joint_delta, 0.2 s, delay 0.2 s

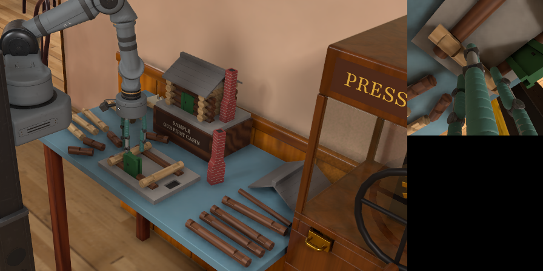R joints -64 99 55 117 -7 9 -32, 391 -45 53, -1 -1 -100, 0 -100 1, 54. Torso joints 862. Base. Camera -585 -1221 997, 65 57 -50, 69 -73 7

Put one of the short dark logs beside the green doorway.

R501449430541509537373500 B500500500
